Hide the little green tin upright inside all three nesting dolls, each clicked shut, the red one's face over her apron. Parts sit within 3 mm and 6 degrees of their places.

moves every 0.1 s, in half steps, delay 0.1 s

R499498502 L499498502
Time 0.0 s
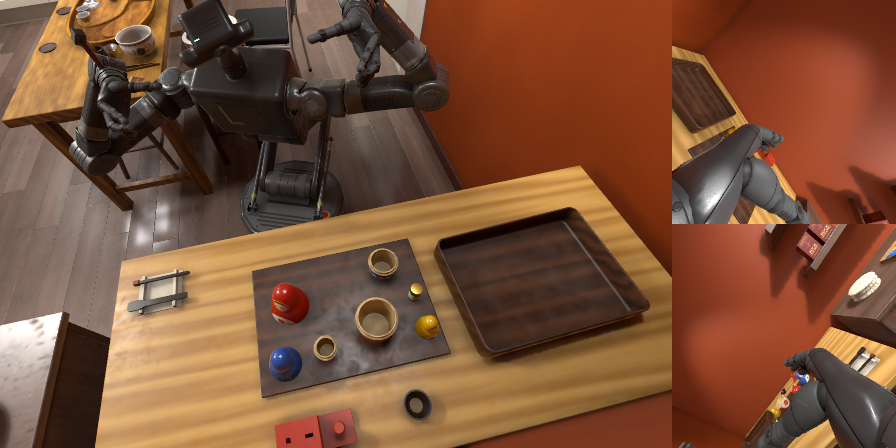C558 R390615398594494468468505405096t515488623i521606624m504606625r487607622l472604602e308680427 L497591395435498424425484565096t515512623i521394624m504394625r487393622l472396602e558649447

B505502500
B516508500
B530515500
B541520500
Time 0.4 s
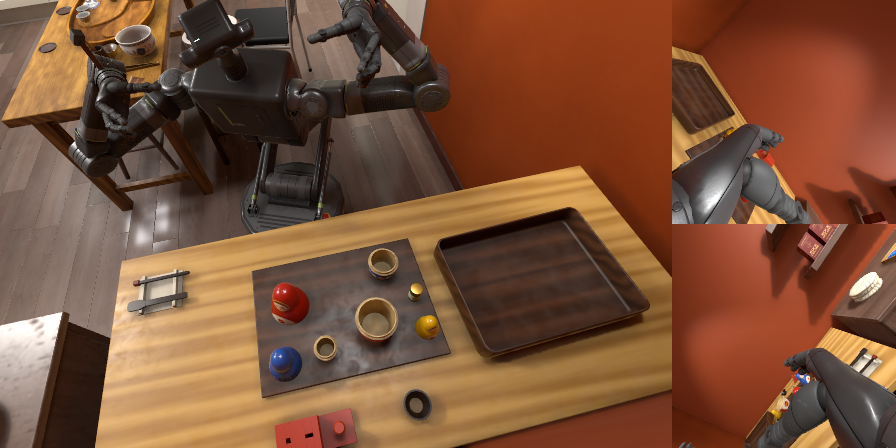C558 R392614392594493468468505405096t515488623i521606624m504606625r487607622l472604602e310680421 L498590390435498424425484565096t515512623i521394624m504394625r487393622l472396602e560649440

B545522500
B542521500
B533517500
B519510500
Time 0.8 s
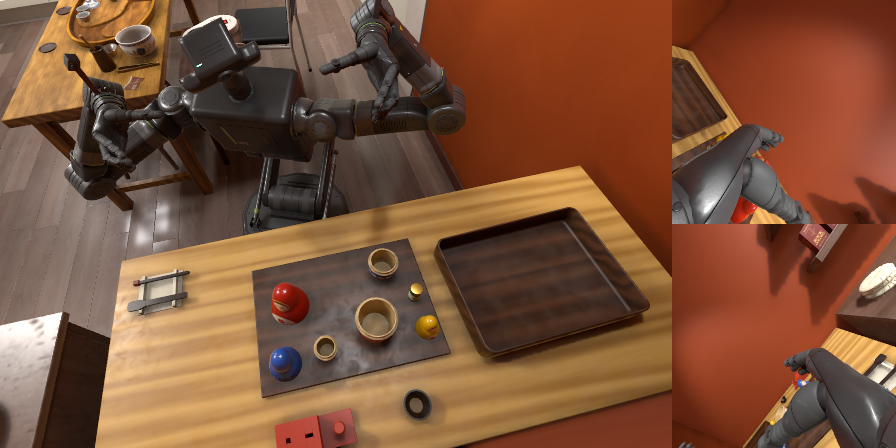C558 R398615371594494468468506405096t515488623i521606624m504606625r487607622l472604602e316680402 L504592368435498424426483564096t515512623i521394624m504394625r487393622l472396602e565649422

hold
L495494512
hold
hold
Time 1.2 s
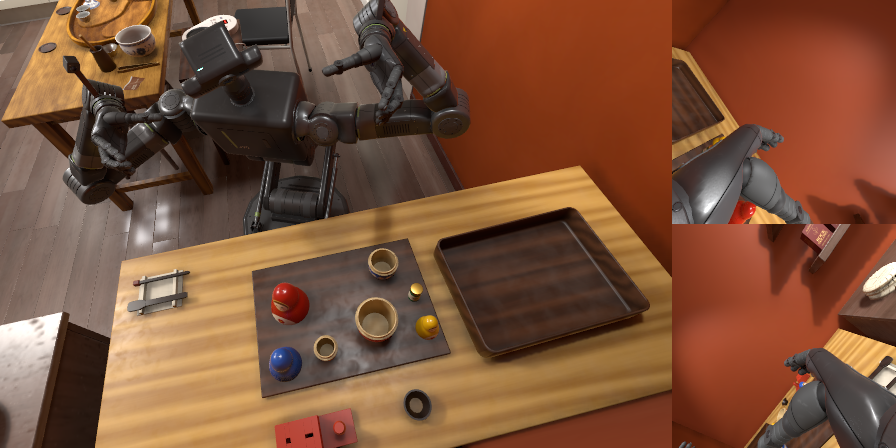C558 R398614372594493468468505405096t515488623i521606624m504606625r487607622l472604602e316680400 L504590370435498424425484565096t515512623i521394624m504394625r487393622l472396602e565648420

hold
hold
hold
hold
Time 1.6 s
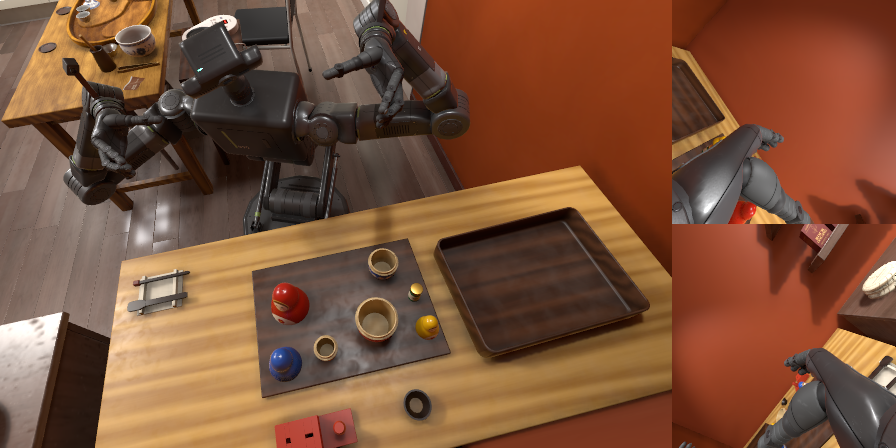C558 R398615370594494468468505405096t515488623i521606624m504606625r487607622l472604602e316680400 L505591368435498424425483565096t515512623i521394624m504394625r487393622l472396602e565649420

hold
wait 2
Li499500500m500507500r500502500
Li497500500m500533494r500520501l501508504
Li495500500m501556473r501552487l503537506
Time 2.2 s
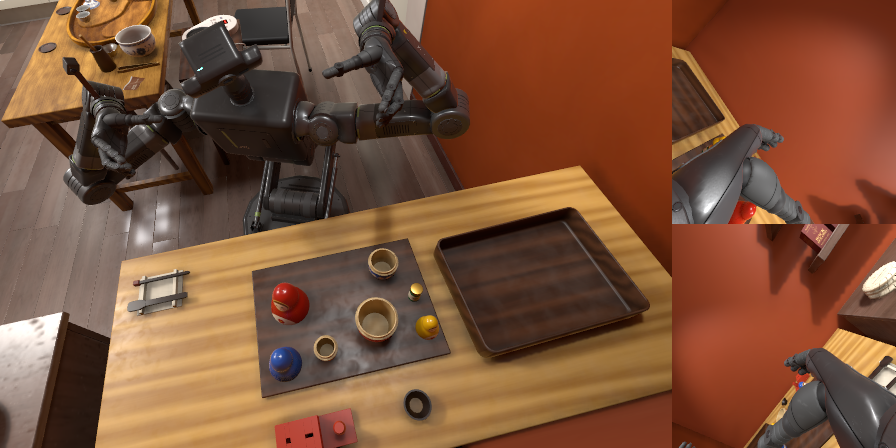C558 R398615370594494468468505405096t515488623i521606624m504606625r487607622l472604602e316680400 L504591368435498424425483565096t515512623i521394624m504398625r487395622l472396602e565649420

Li495500500m502552456r502563458l507561486
Lm502530460r502544447l507556457
Lm501509477r502516459l505528452
Lm501503491r501502485l501504470
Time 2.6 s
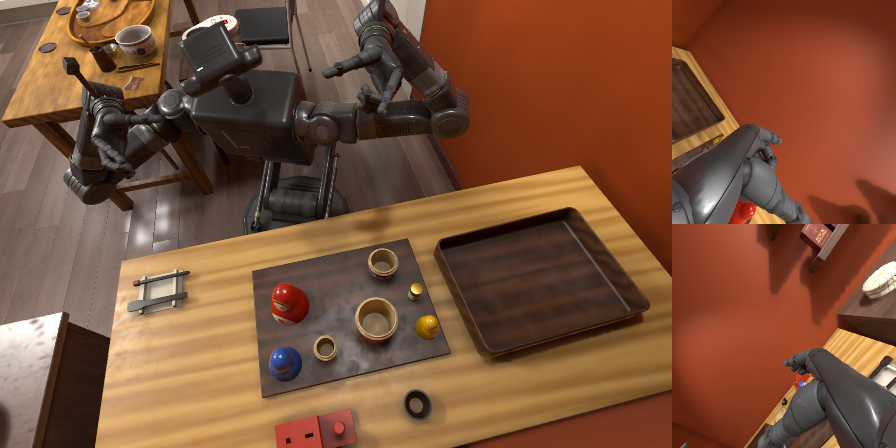C558 R398615370594494468468505405096t515488623i521606624m504606625r487607622l472604602e316680400 L504591368435498424425483565072t515512623i515395624m506456582r489460577l480462579e565649420

Lm500500494r500500498l500499493
Lr500500498l500500498
L502502499t500497501i500509502r500499496
L511518489501500498500t500491502i500514502
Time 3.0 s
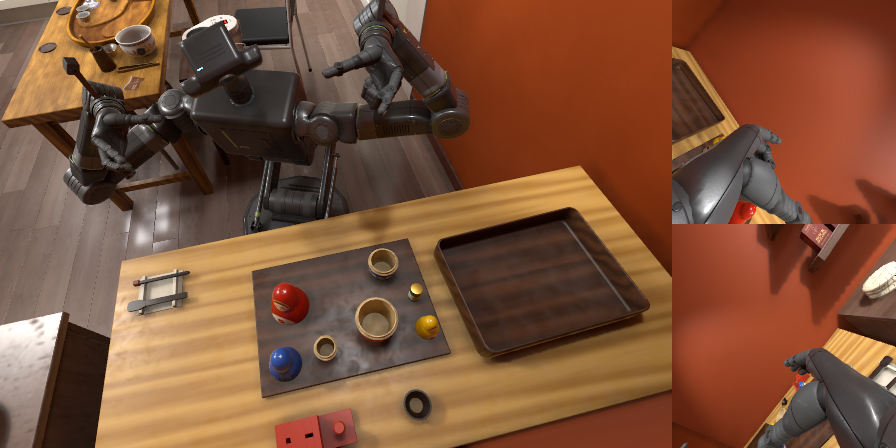C558 R398615370594494468468505405096t515488623i521606624m504606625r487607622l472604602e316680400 L505591368435498424425483565072t515512623i515395624m506456574r490460569l479461561e566649420

L524540475505500495500t500489501i500516501
L535560460513498488500t500488501i500512500
L543570451522496482500t500490500i500511500
L543572449525494477500t500489500i500512500
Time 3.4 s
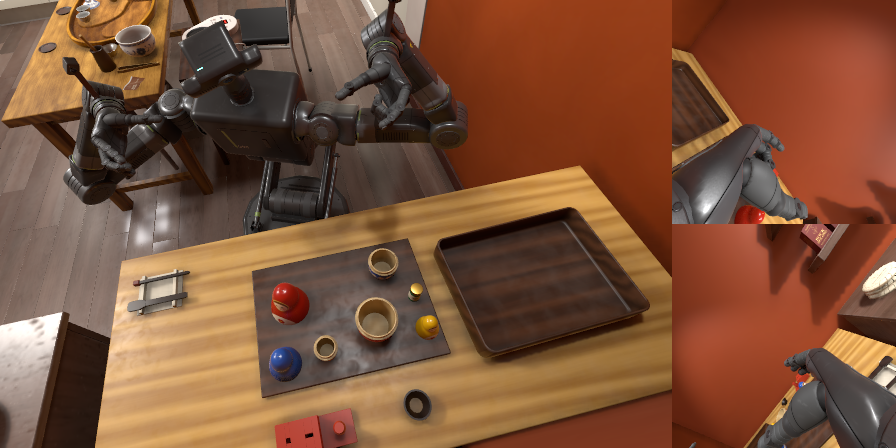C558 R398615370594494468468505405096t515488623i521606624m504606625r487607622l472604602e316680400 L511602361436507424424484563050t515500625i515413625m506456574r490460566l479461560e566660416

L543574449528494474500t500490500i500505500
L541574450528494474500t500490500i500505500
L540576448528494474500t500491500
L538576449528492474500t500492499i501513498m500500499r500500499l500499499
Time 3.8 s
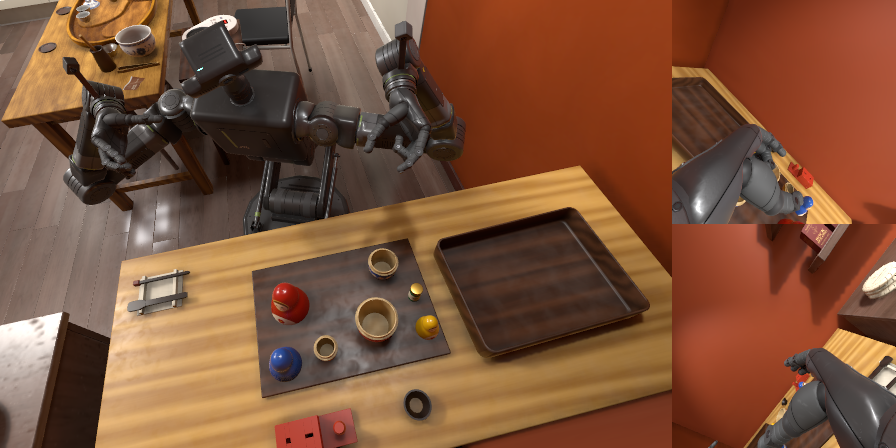C558 R398615370594494468468505405096t515488623i521606624m504606625r487607622l472604602e316680400 L520619350442534426419486557034t515488625i515422626m506456574r490460566l479461560e566667414

L537576451529492476500t500501500i500501500m500501500r500500501
L535576452529494476500t500499500m500500501r500500501
L533578452528494474500i499495501m500500501r500500501l501500500
L532580450528494474500
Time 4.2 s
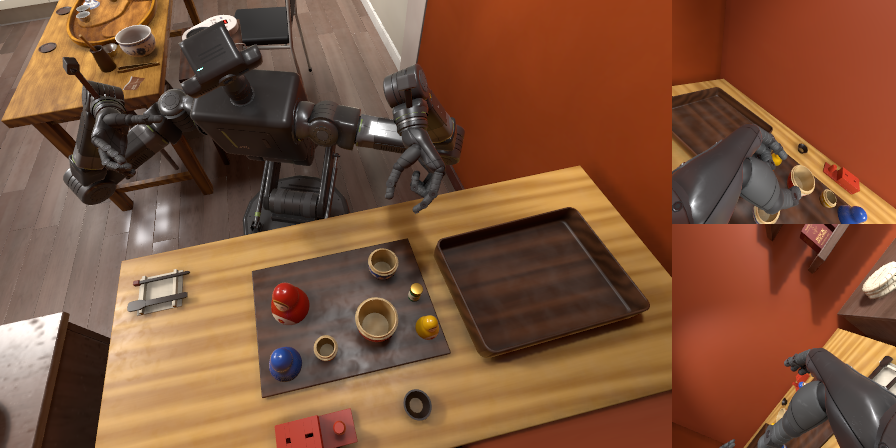C558 R398615370594494468468505405096t515488623i521606624m504606625r487607622l472604602e316680400 L529637339454559434414490551029t515484625i515424625m506457574r490460566l478460559e565670414

L530582451528494474500
L527582452528494474500
L521586455526494474500
L517590456520494480500
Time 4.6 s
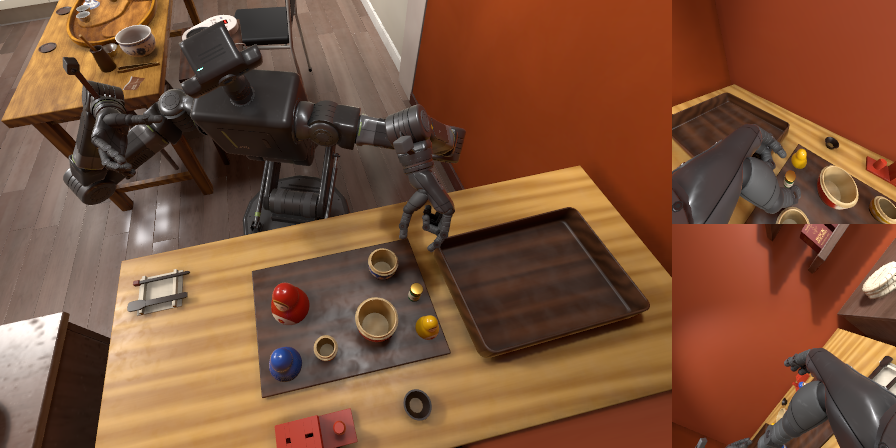C558 R398615370594494468468505405096t515488623i521606624m504606625r487607622l472604602e316680400 L536657328470579447411496546028t515483625i515424626m506456575r490460566l479461559e566667414

L513590462513496486500
L505574472507498494500
L500552484
L498526494
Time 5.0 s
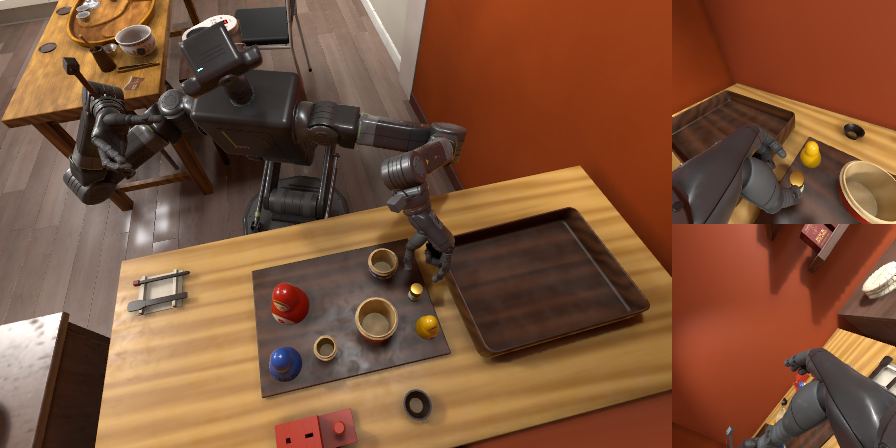C558 R398615370594494468468505405096t515488623i521606624m504606625r487607622l472604602e316680400 L539675321477586454410499544028t515483625i515424626m506456575r490460566l479461559e566669414

hold
hold
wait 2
L499494502
hold
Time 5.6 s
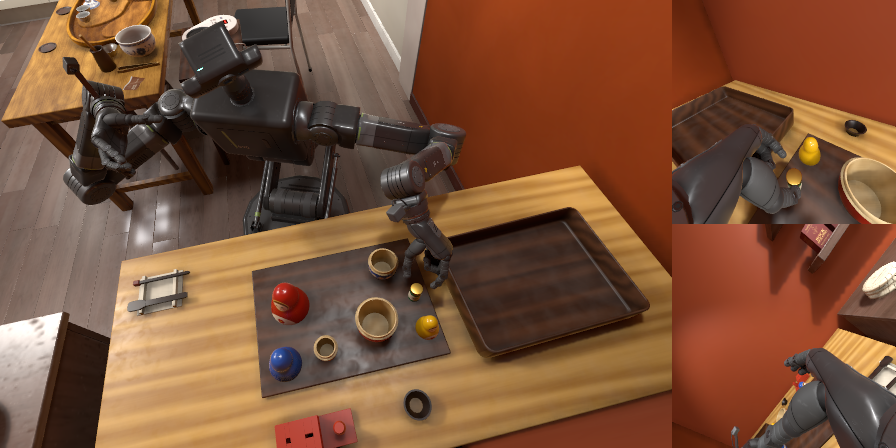C558 R398615370594494468468505405096t515488623i521606624m504606625r487607622l472604602e316680400 L539677320477586454410499543028t515483625i515424626m506456575r490460566l479461559e566669414

L497494503
hold
L499496502
hold
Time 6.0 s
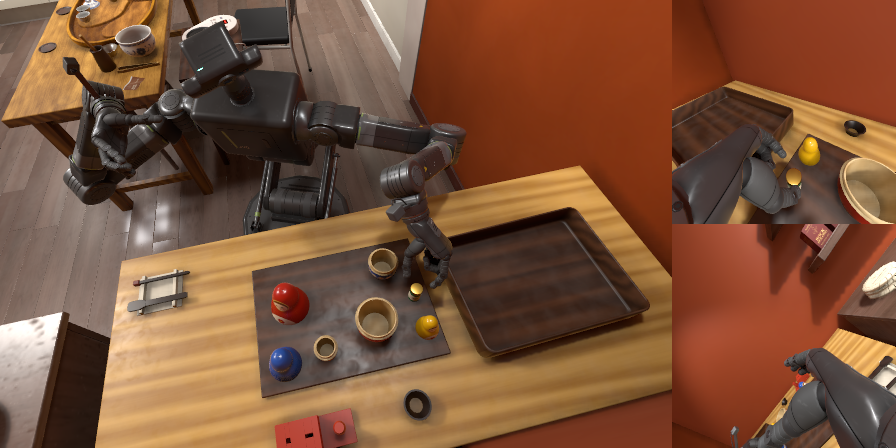C558 R398615370594494468468505405096t515488623i521606624m504606625r487607622l472604602e316680400 L539677320477586454410499543028t515483625i515424626m506456575r490460566l479461559e566669414

L498508501t500498500i500502500
L495530495499500498500t500493499i501506499m500500499r500500499
L494540491t500497500i500503500m500500499e501502504
R499498502 L496536491t500496499i500504499e501498504
L497522495t500492499i500508499m500500498r500500498l500500498
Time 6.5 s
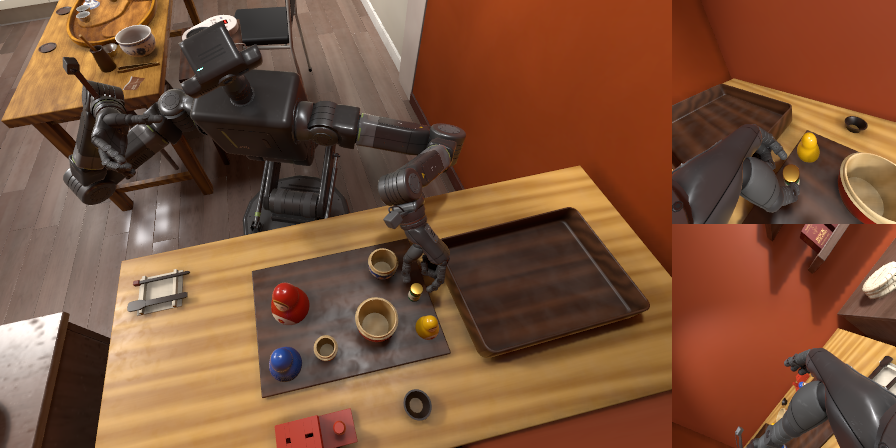C558 R398615370594494468468505405096t515488623i521606624m504606625r487607622l472604602e316680400 L538683319478586454410500543021t515479624i515428625m506457574r490460566l479461559e566670415

Lt500498500i500502500m500500501r499500500l500501500
Lt500494499i500506499m500500499r500500499l500500499
Lt499501501i499499501m500500502r500500501l500500501
Lt500498501i500503501l500500501
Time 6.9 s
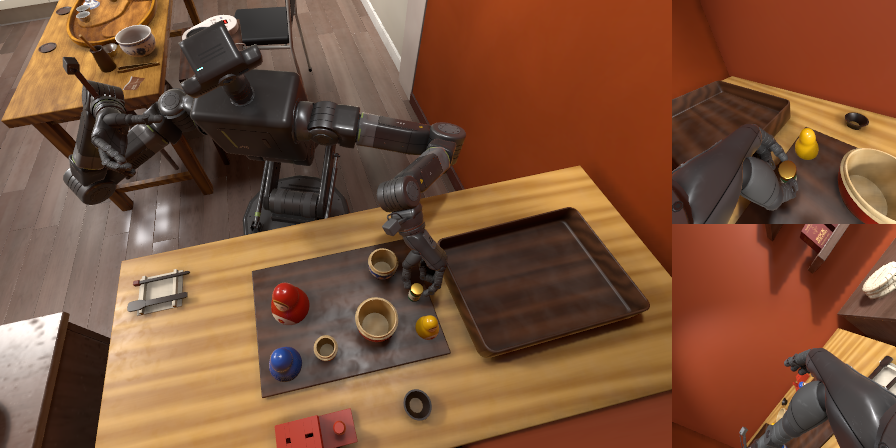C558 R398615370594494468468505405096t515488623i521606624m504606625r487607622l472604602e316680400 L538685318478586454410500543014t515474624i515432625m506457573r490460565l479461558e566670415

L499498502t500501500i500499500
Lt501492498i501508498m500500499r500500499l500500499
Lt501486496i502513496m500500497r500500497l501500497
Lt501485496i502515496
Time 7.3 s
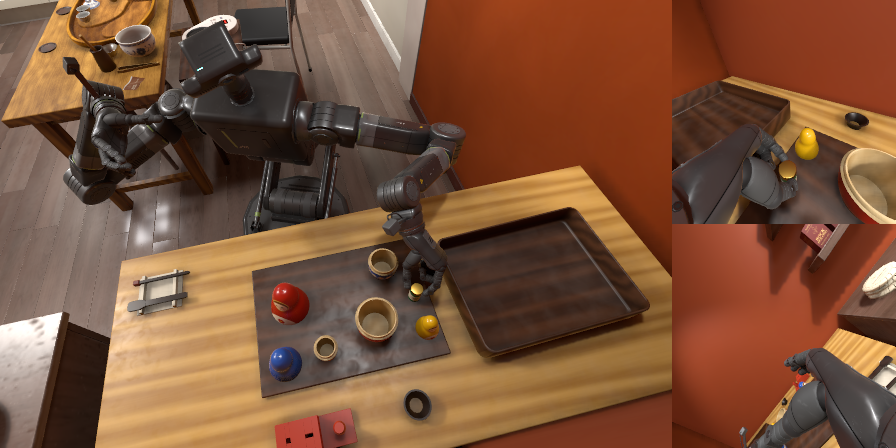C558 R398615370594494468468505405096t515488623i521606624m504606625r487607622l472604602e316680400 L538686318478586454410500543012t515473624i516434625m506457574r490460565l478461559e566670415

Lt501486497m500500497r500500497l501499497
Lm500500497r500500497
Lm500500497l500500498
Lm500500497r500500497l500500498
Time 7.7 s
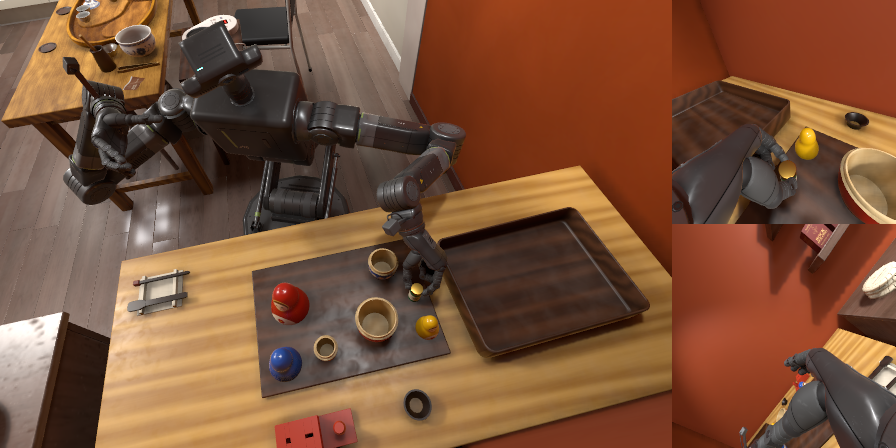C558 R398615370594494468468505405096t515488623i521606624m504606625r487607622l472604602e316680400 L538686318478586454410500543011t515472624i516435625m506457570r490460561l479460555e566670415

hold
L499494502m500500497r500499497l500499498
L499484502
L496468501m500500497r500499498l500499498
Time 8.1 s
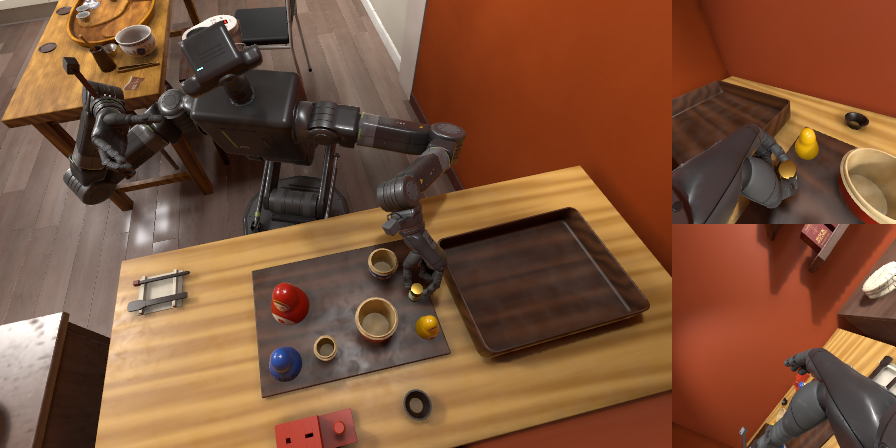C558 R398615370594494468468505405096t515488623i521606624m504606625r487607622l472604602e316680400 L538685318478586454410500543011t515472624i516435625m506457566r490459558l479460553e566670415

L488442495
L476420488
L455414477m500499498r499499499l500499499
L436422467e467368461
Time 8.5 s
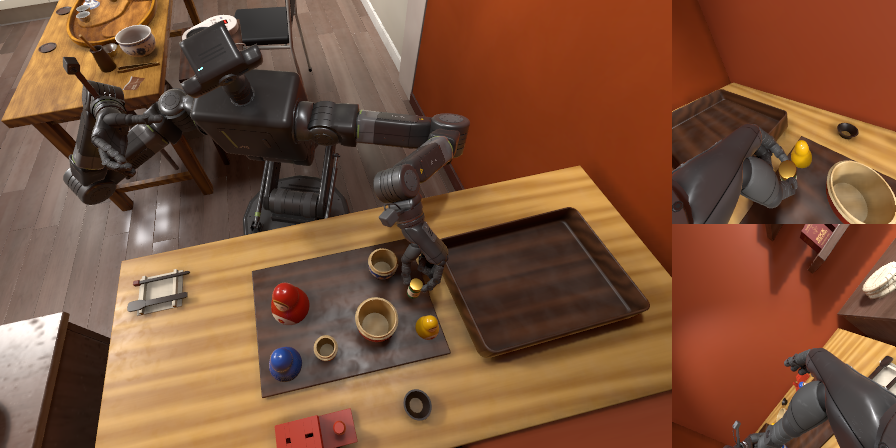C558 R398615370594494468468505405096t515488623i521606624m504606625r487607622l472604602e316680400 L533670315478586454410500543011t515472624i516435625m506456564r490459557l478459551e564652411

L420442457499500498500e452376451
L410460449m500499500r500498499e439392442
L405476446
L401488446
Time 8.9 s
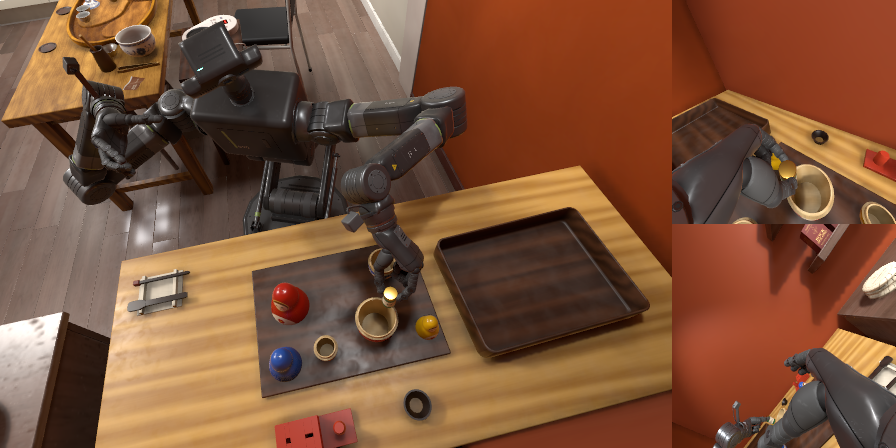C558 R398615370594494468468505405096t515488623i521606624m504606625r487607622l472604602e316680400 L514662304479586454410501543012t515472624i516435625m506455563r490457556l478458551e552628399

L403498447
L404506449
L406518448
L415532452
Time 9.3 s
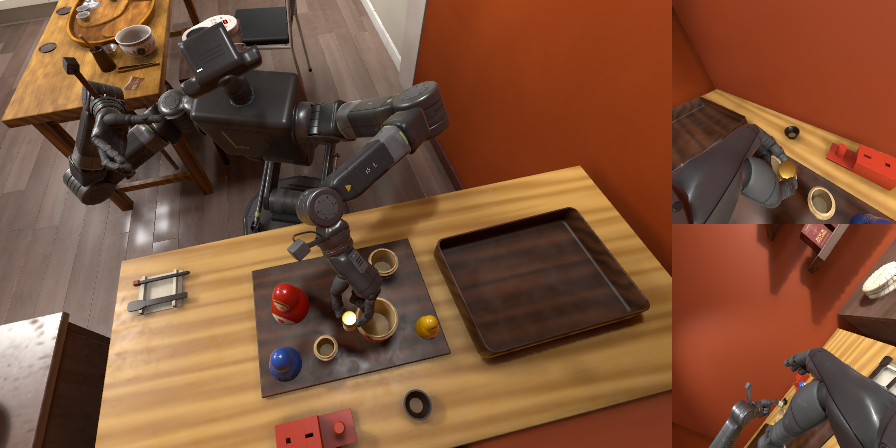C558 R398615370594494468468505405096t515488623i521606624m504606625r487607622l472604602e316680400 L494664292479586454410501543012t515472624i516435625m506455563r490457556l478458551e534618384

L442540470499500498500e455514448
L469540485e483530461
L491524496e499524482
hold
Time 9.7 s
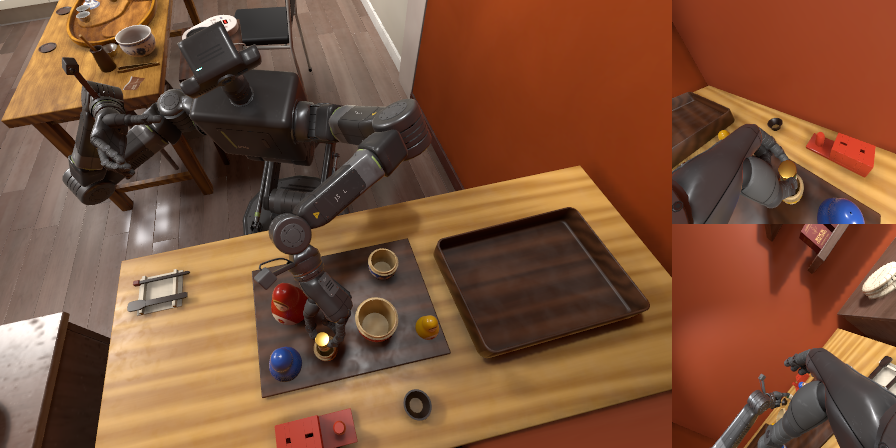C558 R398615370594494468468505405096t515488623i521606624m504606625r487607622l472604602e316680400 L485672287480587454410502543012t515472624i516435625m506455563r490457556l478458551e528621376

L501498502
hold
L501500502
L503516503501500502500
